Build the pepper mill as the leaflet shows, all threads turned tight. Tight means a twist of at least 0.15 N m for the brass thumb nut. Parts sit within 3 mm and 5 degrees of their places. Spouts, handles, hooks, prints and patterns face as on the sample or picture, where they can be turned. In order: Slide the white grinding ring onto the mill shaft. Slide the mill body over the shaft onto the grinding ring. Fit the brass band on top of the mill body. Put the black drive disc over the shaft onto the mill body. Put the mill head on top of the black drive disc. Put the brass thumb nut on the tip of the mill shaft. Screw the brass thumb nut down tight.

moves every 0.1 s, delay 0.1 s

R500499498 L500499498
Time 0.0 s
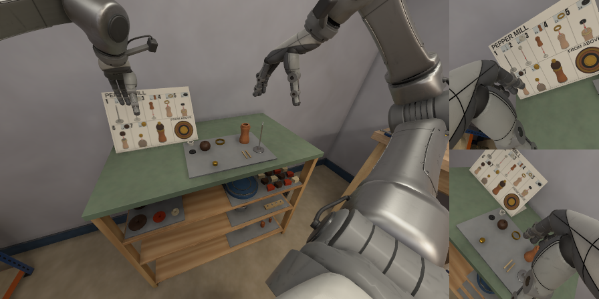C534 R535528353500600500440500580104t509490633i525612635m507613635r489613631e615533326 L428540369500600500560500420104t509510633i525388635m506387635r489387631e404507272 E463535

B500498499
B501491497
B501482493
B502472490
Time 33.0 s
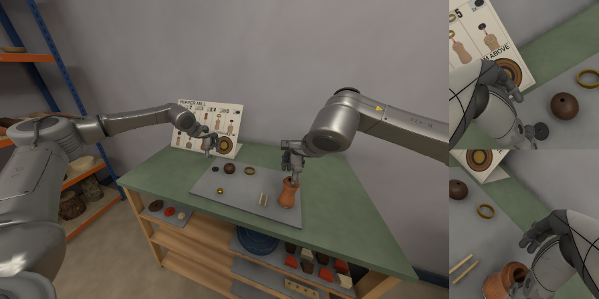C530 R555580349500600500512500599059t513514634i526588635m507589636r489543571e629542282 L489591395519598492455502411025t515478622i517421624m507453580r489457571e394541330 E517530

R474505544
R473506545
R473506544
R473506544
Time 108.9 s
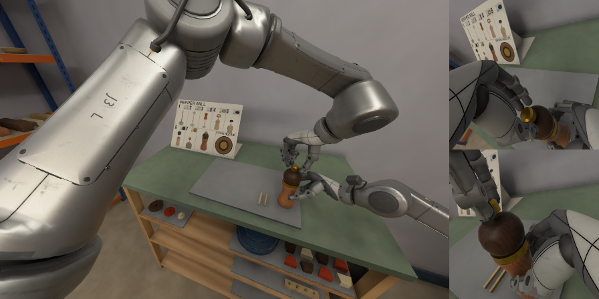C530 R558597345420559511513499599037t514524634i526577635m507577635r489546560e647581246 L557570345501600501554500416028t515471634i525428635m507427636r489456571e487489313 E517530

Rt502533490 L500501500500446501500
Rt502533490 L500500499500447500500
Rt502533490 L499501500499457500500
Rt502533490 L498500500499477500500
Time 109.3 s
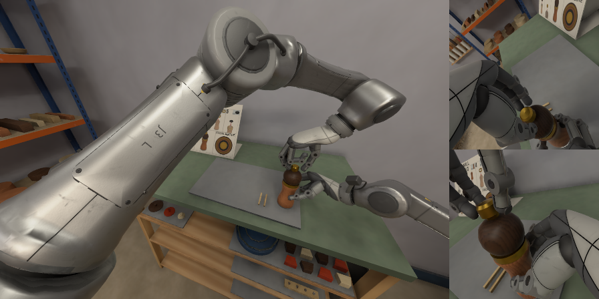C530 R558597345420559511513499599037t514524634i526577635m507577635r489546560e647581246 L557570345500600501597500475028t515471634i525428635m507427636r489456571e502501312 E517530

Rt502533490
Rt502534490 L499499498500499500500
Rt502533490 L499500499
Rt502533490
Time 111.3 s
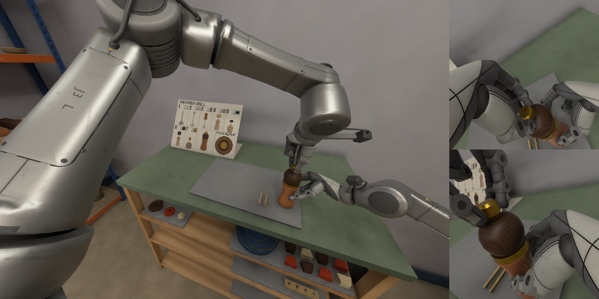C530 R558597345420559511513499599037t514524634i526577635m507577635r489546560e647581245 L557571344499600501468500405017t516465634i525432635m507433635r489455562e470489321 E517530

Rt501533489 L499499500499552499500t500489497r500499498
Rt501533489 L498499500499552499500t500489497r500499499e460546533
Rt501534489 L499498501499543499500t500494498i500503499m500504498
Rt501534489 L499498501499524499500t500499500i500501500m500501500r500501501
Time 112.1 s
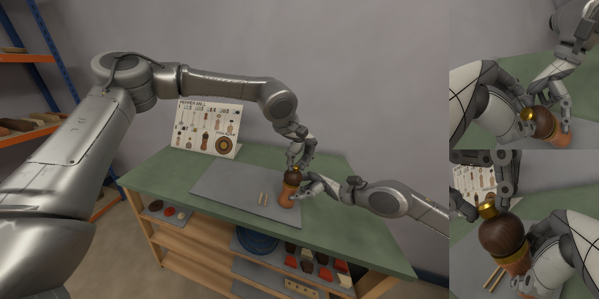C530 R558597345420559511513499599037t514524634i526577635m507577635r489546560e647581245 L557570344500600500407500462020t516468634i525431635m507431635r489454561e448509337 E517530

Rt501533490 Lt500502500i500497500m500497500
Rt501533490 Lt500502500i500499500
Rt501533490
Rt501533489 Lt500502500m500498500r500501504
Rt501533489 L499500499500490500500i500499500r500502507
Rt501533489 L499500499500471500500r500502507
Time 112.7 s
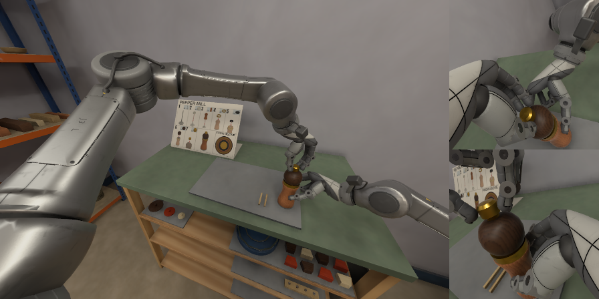C530 R558597345420559511513499599037t514524634i526577635m507577635r489546560e647581245 L557571344500600500407500462025t515470634i525429635m507428635r489455562e448509337 E517530

Rt501533489 L500499498500455500500t500501501r500501506
Rt501533489 L500498498501448500500i500499501e543455466
Rt501533490 L500498500501446500500
Rt501533490 L499498500501446501500
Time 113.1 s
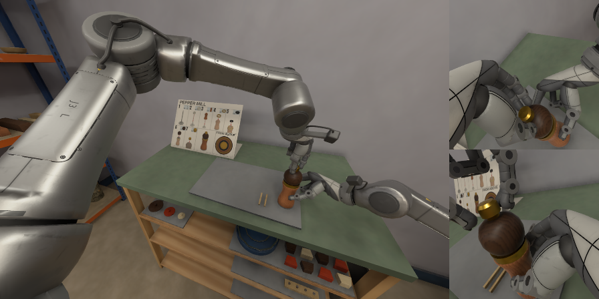C530 R558597345420559511513499599037t514524634i526577635m507577635r489546560e647581245 L557571344500600499440499420028t515471634i525428635m507427635r489457570e458494328 E517530

Rt500533490 L499499500501446501500e555488472
Rt500533490 L499500500501447501500r500500501
Rt500533489 L500499500501447501500
Rt500533490 L499500500500446501500
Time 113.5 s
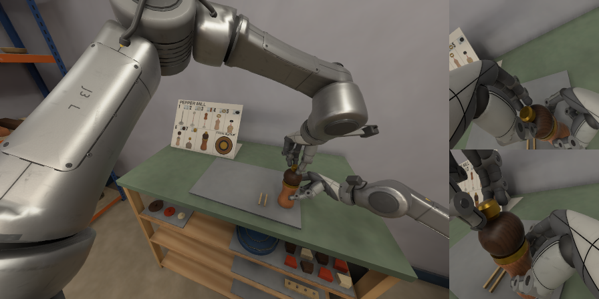C530 R558597345420559511513499599037t514524634i526577635m507577635r489546560e647581246 L557571344501600499510499401028t515471635i525427636m507427635r489457571e478488317 E517530

Rt500533490 L500500500500446501500e547520489
Rt500533490 L500500499500447501500
Rt500533490 L500499499500447501500
Rt500533489 L499500499500447500500
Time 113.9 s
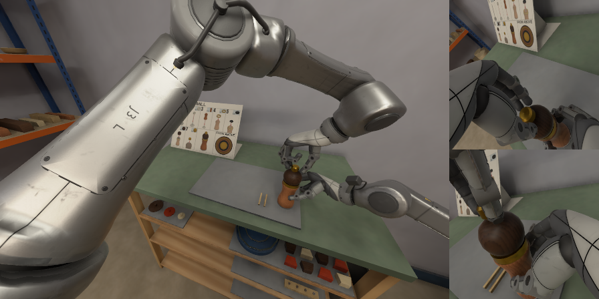C530 R558598345420559511513499599037t514524634i526576635m507577635r489546560e647581246 L557571345501600500576500435028t515471635i525427636m507427635r489457572e496495312 E517530

Rt500533490 L499500500500457500500t501496500i500504500m500503500
Rt500533490 L498500500500477501500t501494500i500506500m500505500
Rt500533489 L498500499t501494500i500506500m500505500
Rt500533489 Li500504500m500505500
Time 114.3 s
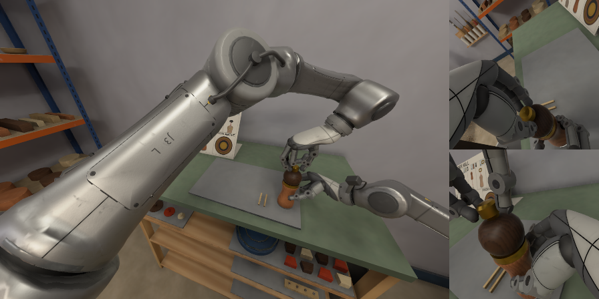C530 R558598345420559511513499599037t514524634i526576635m507577635r489546560e647581245 L557571345500600500599500487022t515468635i525431636m507430635r489457572e504505313 E517530

Rt500533490 L499500499499510499500t500495498i500503499m500502499r500500499
Rt500533490 L499500500499530499500t501490497i499505498m499503498r500500497
Rt500533490 L499500499500546500500t501488496i499506498m499504498e481471492
Rt500533489 L498499499501552500500t501487496i499507498m500505498r500500497
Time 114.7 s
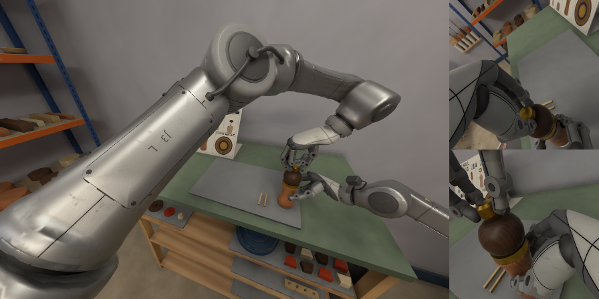C530 R558598345420558511513499599037t514524634i526576635m507577635r489546560e647581245 L557571345500600500595500470017t516465634i526433636m507432635r489457570e502502313 E517530

Rt500533489 L498498499500552500500t501487496r500500497
Rt500533490 L498499500500552500500t501488496r500500497
Rt500533490m500484495 L498499500500553499500t501488496r500499497
Rt500533490 L498498499500553499500t501488496r500499497e455489515
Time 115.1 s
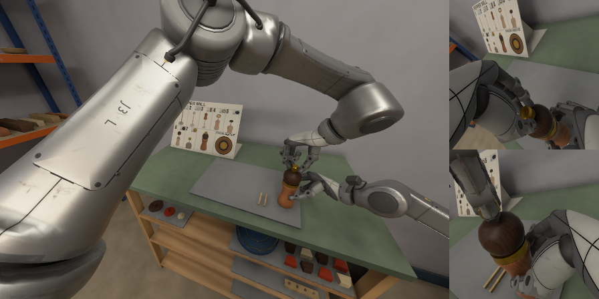C530 R558597345420559511513499599037t514524634i526577635m507577635r489546560e647581246 L557571345499600500550500414016t516465634i526433636m507432635r489457566e489491313 E517530

Rt500533490 L498499500500552499500t501488496r500499497
Rt500533489 L499499500500552500500t500488496r500499497
Rt500533489 L498499500499552499500t500488496e449515528
Rt500533490 L498499500499552499500t500488496r500499498
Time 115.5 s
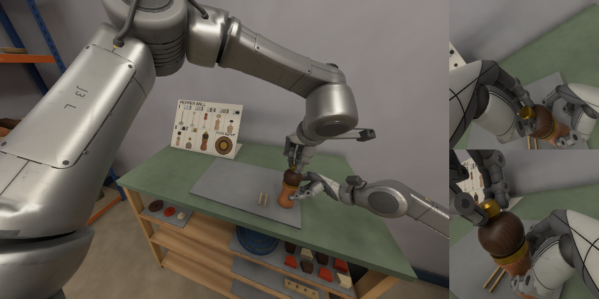C530 R558597345420559511513499599037t514524634i526576635m508577635r489546560e647581246 L557571344499600500478500403016t516465634i526433636m507432635r489455562e470489320 E517530

Rt500533490 L498499500499552499500t500488497r500499499
Rt500533490 L499499500499552499500t500488497r500499499
Rt500533489 L499499501499543499500t500493498i499504499m500503499
Rt500533489 L499499501499524499500t500499500i500501500m500501500r500501500
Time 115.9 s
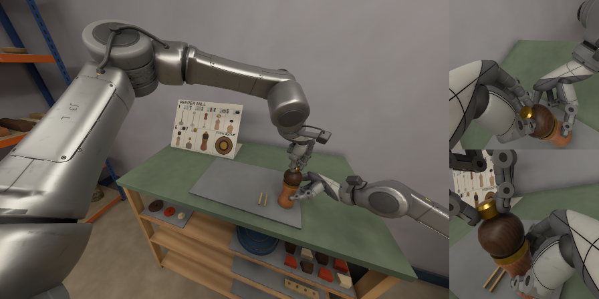C530 R558597345420559511513500599037t514524634i526576635m508577635r489546560e647581245 L557571344499600501418499443016t516465634i526433636m507432635r489454561e452501333 E517530

Rt500533489 Lt500500499i500499500m500499500r500501501
Rt500533490 Lt500500499
Rt500533490 Lt500500499i500499500m500499500
Rt500533490 Li500498500m500498500
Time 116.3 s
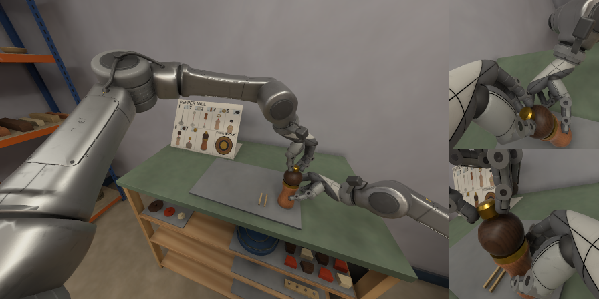C530 R558597344420559511513500599037t514524634i526577635m508577635r489546560e647581245 L557571344500600500407500462019t516467634i526432636m507431635r489455561e448509337 E517530

Rt500533490 Lt500503500i500496500m500496500
Rt500533490
Rt500533490 Lm500499500
Rt500533490 Li500498500r500501504
Rt500533490 Lt500501501r500501506
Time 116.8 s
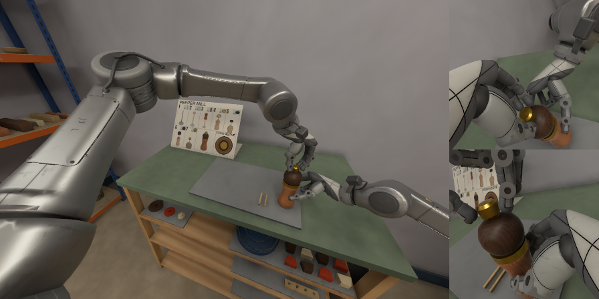C530 R558597345420559511513500599037t514524634i526576635m508577635r489546560e647581245 L557571344500600500408500462026t515470633i526428636m507427635r489455561e448509337 E517530

Rt500533490 Lr500502507
Rt500533490 Lm500499500r500501505
Rt500533490 Lt500501500r500500504
Rt500533490
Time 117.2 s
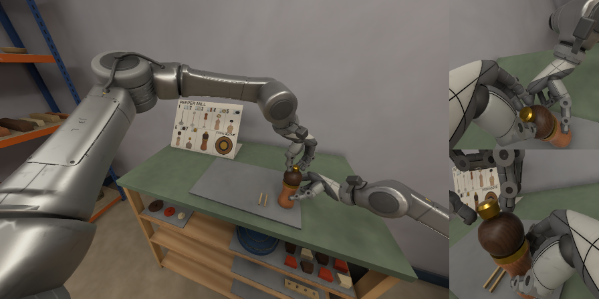C530 R558597345420559511513500599037t514524634i526576635m508577635r489546560e647581245 L557571344500600500408500462028t515471634i526427636m507428635r489457569e448509337 E517530

Rt500533490 L499499500500491500500
Rt500533490 L499499499500471500500e517467481
Rt500533490 L500498498500455500500
Rt500533489m498484495 L500498498501448500500
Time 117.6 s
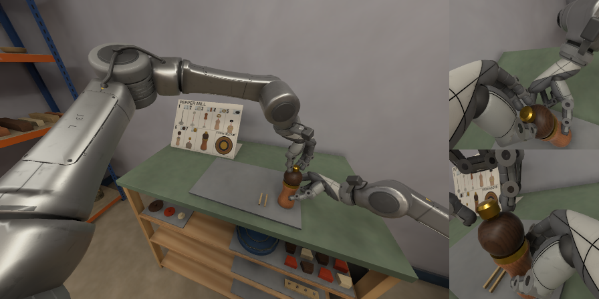C530 R558597344420559511513500599037t514524634i526576635m508577635r489546560e648581245 L557571344500600499415499447029t515472634i526427636m507427635r489456571e451503334 E517530

Rt500533490 L500498499501446500500e550466466
Rt500533490 L499499501501446500500
Rt500533490 L499499500501446501500
Rt500533490 L500499500501447501500e555496475
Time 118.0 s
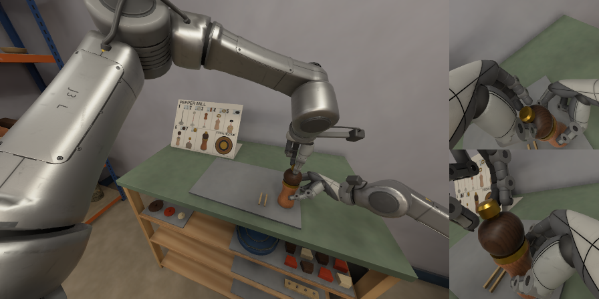C530 R558597345420559511513499599037t514524634i526577635m507577635r489546560e647581246 L557571344501600499473499404029t515472634i526427636m507427635r489456571e468489321 E517530

Rt500533490 L500499499501447501500
Rt500533490 L500499499500446501500
Rt500533490 L499499500500446501500
Rt500533490 L499500500500447501500
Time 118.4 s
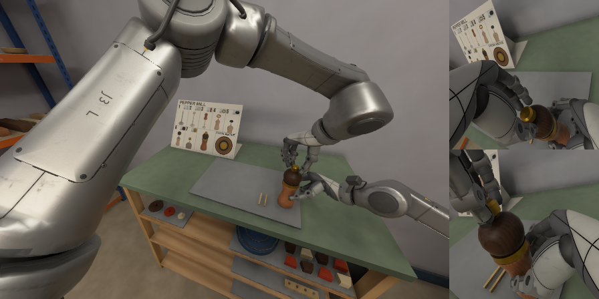C529 R558597345420559511513499599037t514524634i526577635m507577635r489546560e647581246 L557570344501600500546499411029t515472634i526427636m507427635r489456571e488489313 E517530

Rt500533490 L499500500500447501500
Rt500533490 L500500499500447500500
Rt500533490 L500500499500457500500t501497500i500505499m500503500
Rt500533490 L499500499500477501500t501495500i500506499m500504500
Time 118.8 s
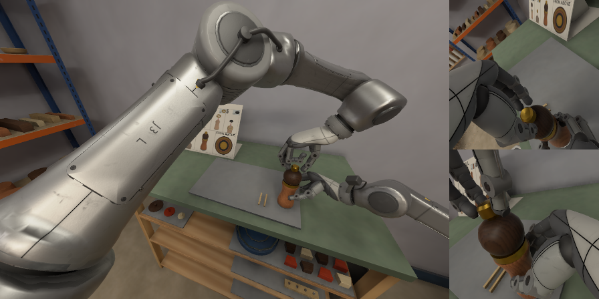C530 R558597345420559511513499599037t514524634i526576635m507577635r489546560e647581246 L557570345500600501594500467029t515472634i526427636m507427635r489456571e501501313 E517530

Rt500533490 Li500506500m500504500
Rt500533490 Lt501496500i500504500m500504500
Rt500533490 L498500499500510500500t500499500i499500500m500502500
Rt500533490 L499500500500529500500t500497499i499502499
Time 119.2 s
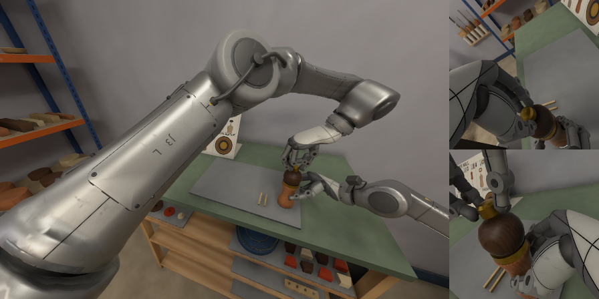C530 R558597345420559511513499599037t514524634i526576635m507577635r489546560e647581246 L557570344499600501599501487019t516467634i526432636m507431635r489456571e504505313 E517530

Rt500533490 L499499499499545500500t500492498i499504499m500502499r500500497
Rt500533490 L498499499499552500500t501490497i499505498m500503498
Rt500533490 L498499499500553499500t500490497i499505498m500505498r500500497
Rt500533490 L498498499500553499500t500489497i499506498r500500497
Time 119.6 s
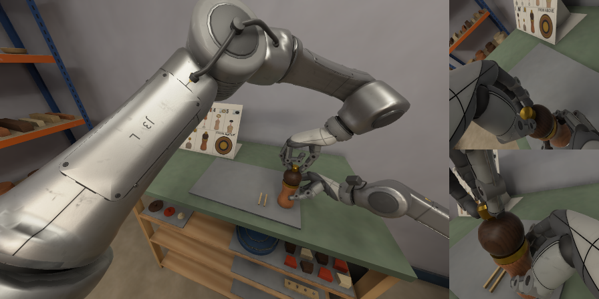C530 R558597345420559511513499599037t514524634i526577635m507577635r489546560e647581246 L557571345499600500578501438017t516465634i525432635m507432635r489456569e497496312 E517530

Rt500533490 L498498499500553500500t500489497r500500497e459482509
Rt500533490 L498499499500552500500t500488497i499507499m499506498r500499497
Rt500533490 L498499499500552499500t500488497r500499497
Rt500533490 L498499500499552499500t500489496i499507498r500499497
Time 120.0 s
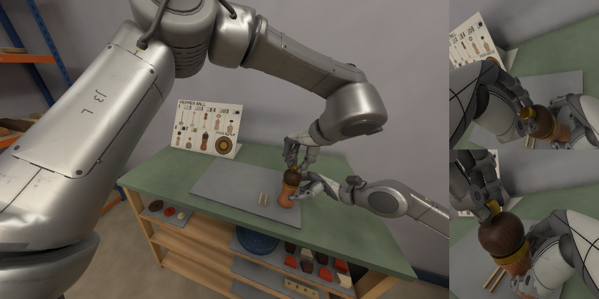C530 R558597345420559511513499599037t514524634i526576635m507577635r489546560e647581246 L557571344499600500515501401016t516465634i525432635m507432635r489456565e480488316 E517530

Rt500533490 L498499501499553499500t500489496r500499497e448515528
Rt500533490 L498499500499553499500t500489497
Rt500533490 L498499500500553499500t500488497r500499498
Rt500533490 L498499501499552499500t500488497
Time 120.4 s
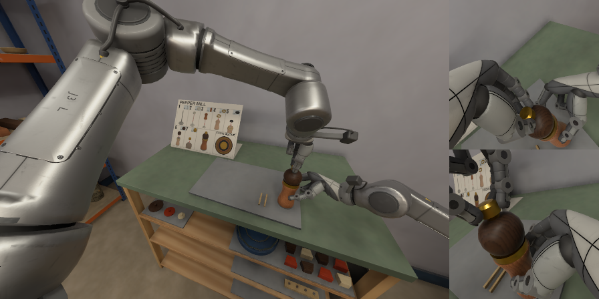C530 R558597345420559511513499599037t514524634i526576635m507577635r489546560e647581245 L557571344499600500444500417016t516465634i525433635m506432635r489454561e460493326 E517530

Rt499533490 L499499502499543498500t500494498i500504499m500503499
Rt499533490 L499499501499524498500t500499500i500501500m500501500r500500501
Rt499533489 Lt500500499i500499500m500499500r500501501
Rt499533489 Lt500500499
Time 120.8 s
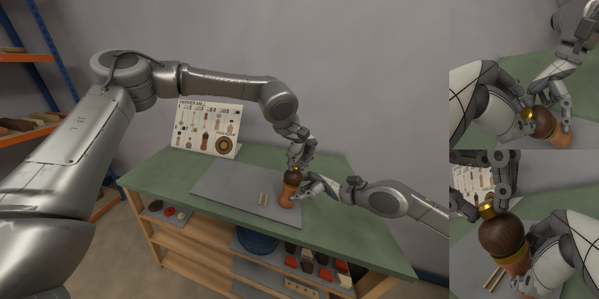C530 R558597344420559511513499599037t514524634i526576635m507577635r489546560e648581245 L557570344500600501408501462017t516466634i526433635m506432635r489454560e448509337 E517530

Rt499533490 Lt500500499i500499500m500499500
Rt499533490 Lt500501500i500498500m500499500
Rt499533490 Lt500503500i500496500m500496500
Rt499533490 L499499500m500497500
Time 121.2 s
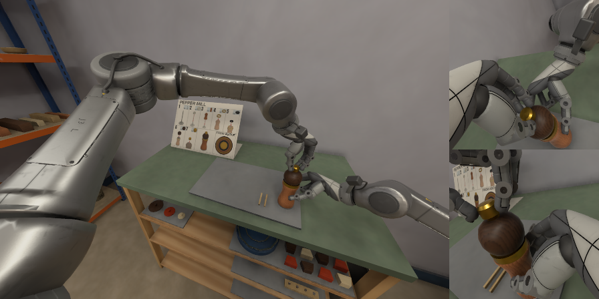C530 R558597345420559511513499599037t514524634i526576635m507577635r489546560e647581245 L557570344501600500407501462020t516467633i526431635m506431635r489455561e447509337 E517530

Rt499533490 Lr500500501
Rt499533490 Lt500501501i500499500r500501505
Rt499533490 L499500500500491500500t500501501m501499500r500501506
Rt499533490 L499500499500471500500t500501500r500501506e518467481
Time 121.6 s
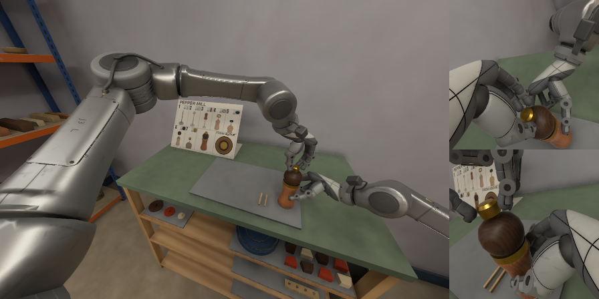C530 R558597345420559511513499599037t514524634i526576635m507577635r489546560e647581245 L557570344501600500407501462026t515470634i526428635m506428635r489455563e447509337 E517530

Rt499533489 L499499498500455500500t500501500r500501505
Rt499533489 L500498498500448500500
Rt499533490 L500499500501446501500e551466467
Rt499533490 L500499501501446501500r500500501
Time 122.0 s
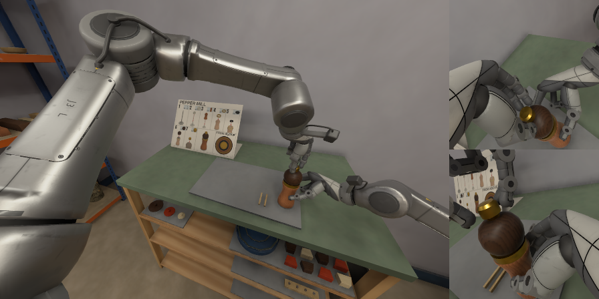C530 R558597345420559511513499599037t514524634i526576635m507577635r489546560e647581245 L557570344501600499439500421028t515471634i526428635m507427635r489457570e457494328 E517530

Rt499533490 L500499500501446501500
Rt499533490 L499499500501446501500e555496476
Rt499533490 L499500500501446501500
Rt499533489 L500499499501447501500
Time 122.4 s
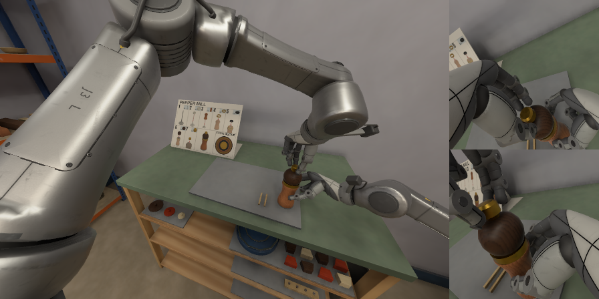C530 R558597345420559511513499599037t514524634i526576635m507577635r489546560e647581246 L557570345501600500511500401028t515471634i526428635m507427635r489457571e478488317 E517530

Rt499533489 L500500499500447501500
Rt499533490 L499500499500447501500
Rt499533490 L499500500500447501500e538532498
Rt499533490 L499500500500447501500
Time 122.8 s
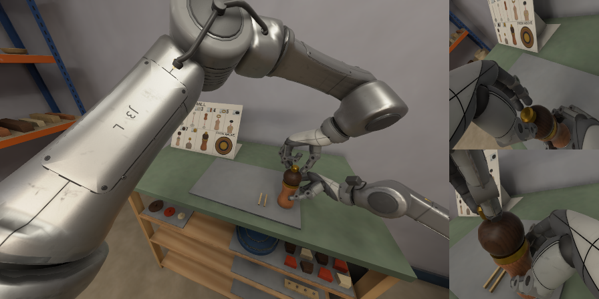C530 R558598345420559511513499599037t514524634i526576635m507577635r489546560e647581246 L557570345500600501576500435028t515471634i526428635m507427635r489457571e495495313 E517530

Rt499533490 L500500500500456500500
Rt499533490 L499501499500476500500
Rt499533489
Rt499533489 L498499499
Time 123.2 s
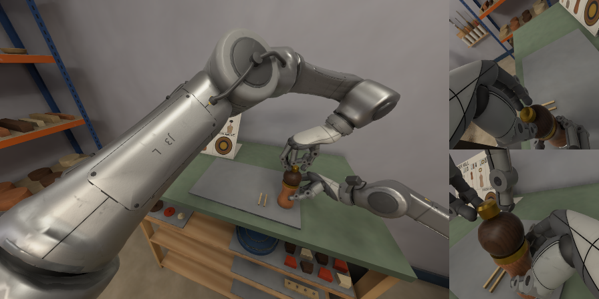C530 R558598345420559511513499599037t514524634i526576635m507577635r489546560e647581245 L558571344500600501599500487028t515471634i526428635m507427635r489457571e504506313 E517530

Rt499533489
Rt499533490 L498500500499500500500t500497500i500503500m500503500
Rt499533490 L498501500t501495500i500505500m500505500
Rt498533490 L498501500499501499500i500505500m500505500
